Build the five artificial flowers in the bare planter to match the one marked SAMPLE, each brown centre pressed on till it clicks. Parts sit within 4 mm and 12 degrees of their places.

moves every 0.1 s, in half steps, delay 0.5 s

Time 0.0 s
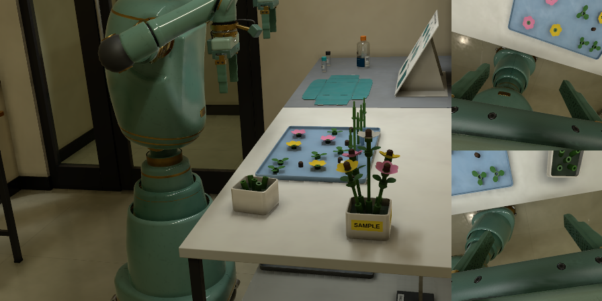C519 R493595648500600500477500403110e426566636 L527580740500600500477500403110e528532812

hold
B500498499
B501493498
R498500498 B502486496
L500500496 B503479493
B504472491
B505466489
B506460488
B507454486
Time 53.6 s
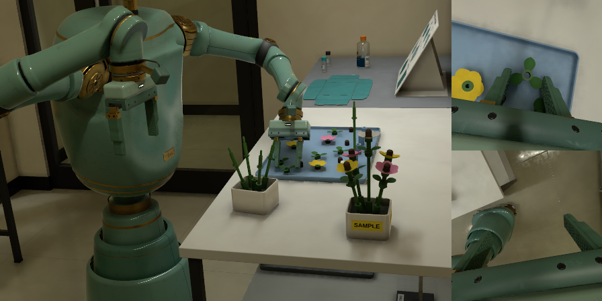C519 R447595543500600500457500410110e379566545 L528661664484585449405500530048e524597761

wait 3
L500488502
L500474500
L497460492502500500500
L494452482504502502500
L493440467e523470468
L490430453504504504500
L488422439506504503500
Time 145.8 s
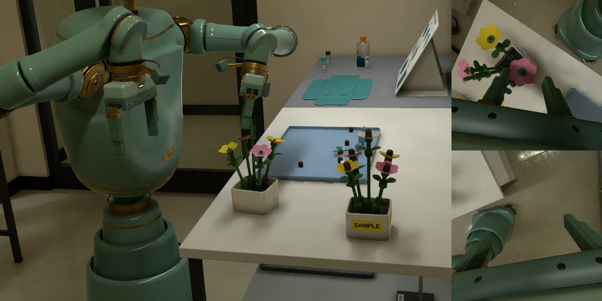C519 R447595543500600500457500410110e379566545 L502619629476592469491530595051e533580714

L554544559509468515500
L552544557507470515500
L554550557505470516500
L554554557505470516500
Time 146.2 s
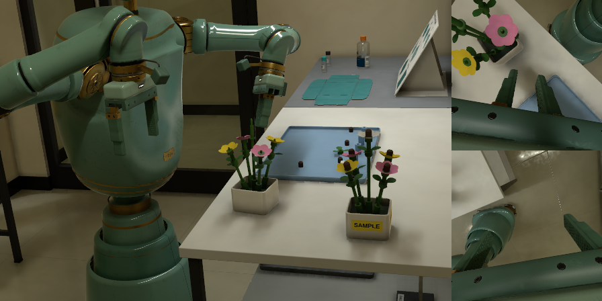C519 R447595544500600500457500410110e379566545 L515625645473592470469521593030e534583733

L551556553505470516500
L549560550503474514500
L538556541501478510500
L529552531501484508500
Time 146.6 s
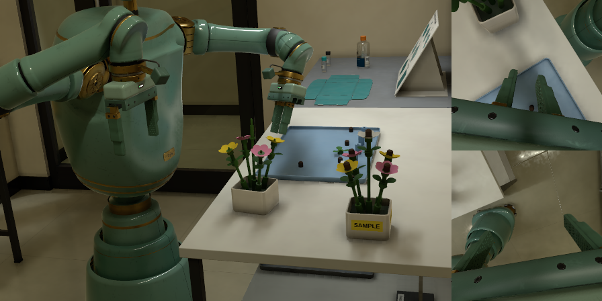C519 R447595543500600500457500410110e379566545 L525633656470590469450512586030e533586743

L518542520501488506500
L511534509500492504500
L504520504
hold
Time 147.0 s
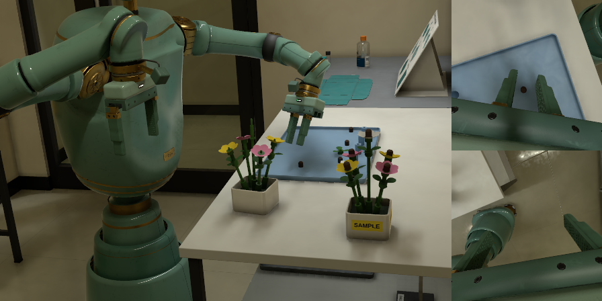C519 R447595543500600500457500410110e379566545 L535646667467588465432503574030e529591753

L500500500
hold
hold
hold
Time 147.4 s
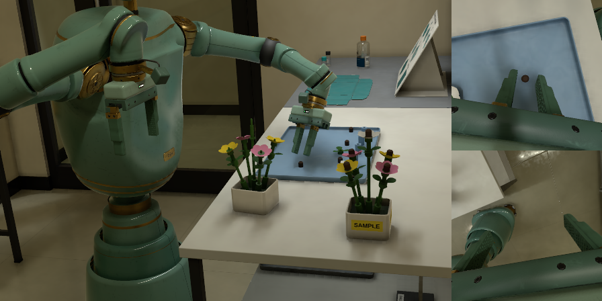C519 R447595543500600500457500410110e379566545 L539655671466586463427500568030e527595755

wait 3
L498508500
L496518500
L498526500
L498528500
L498520500
L500508500
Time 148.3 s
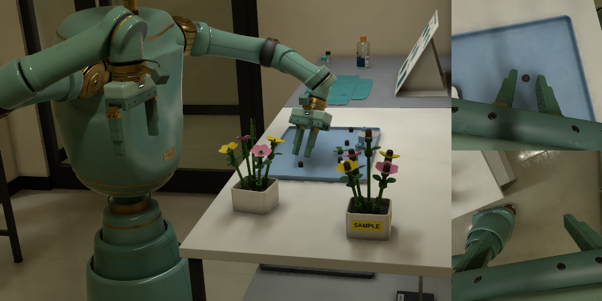C519 R447595543500600500457500410110e379566545 L539655671466586463427500568030e526596755

hold
hold
L498500500500498500470
hold
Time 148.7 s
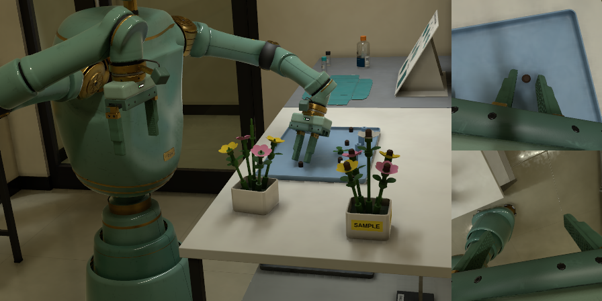C519 R447595543500600500457500410110e379566545 L539660671466586463427500568030e526598755

hold
hold
hold
hold
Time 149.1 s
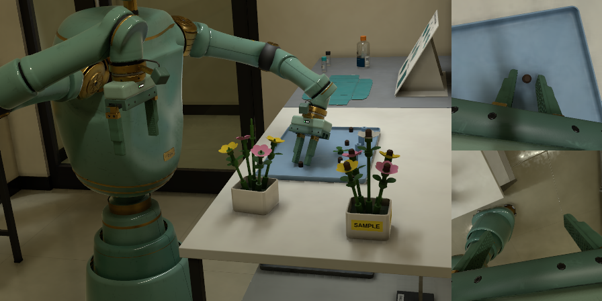C519 R447595543500600500457500410110e379566545 L539661671466586463427500568027e526599754

L500488502
L500474500
L497462492500498500500
L494454482502496500500
L489446467504492500500
L485436451506490499500
L482432437506486499500e524462458
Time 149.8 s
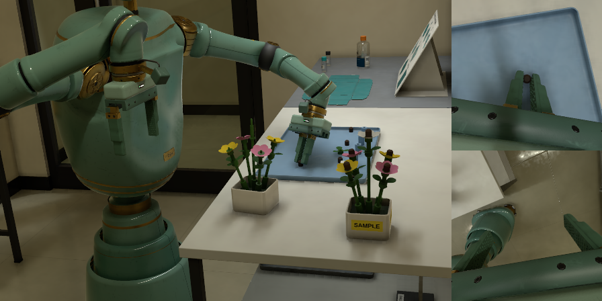C519 R447595543500600500457500410110e379566545 L539659671466586463426500567012e526598755

L477428428508484499500
L477430426508482497500
L475434424508480497500
L474434420508480499500
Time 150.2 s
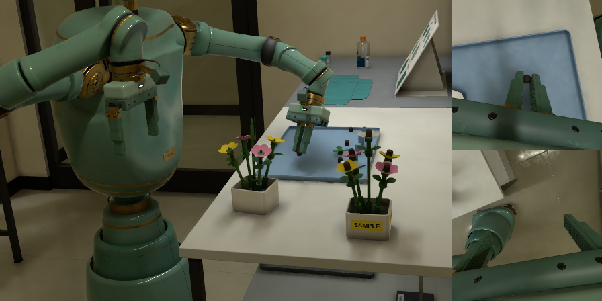C519 R447595544500600500457500410110e379566545 L537650666468587463423499564012e528595754

L474436420510478499500
L474436418510478499500
L472440418510478499500
L472444418508478501500
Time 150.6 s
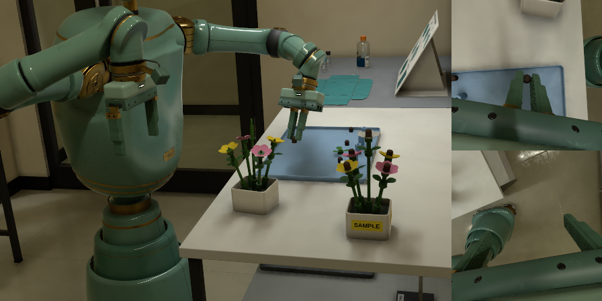C519 R447595543500600500457500410110e379566545 L532633648475590465415497552012e534584739

L470444416508478501500
L470446414508478499500
L468450415508480499500
L466456413508480501500
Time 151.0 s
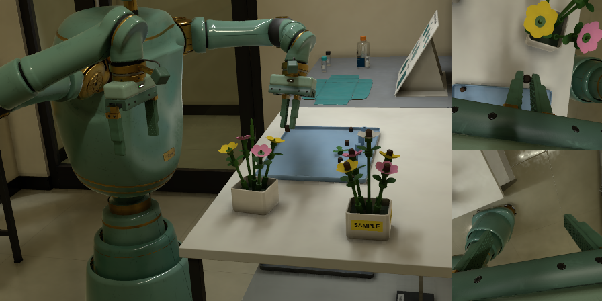C519 R447595543500600500457500410110e379566545 L528621633480593468408494539012e535575725

L463466411506482501500
L460488413506484501500
L461512423506486501500
L470540459502488500500
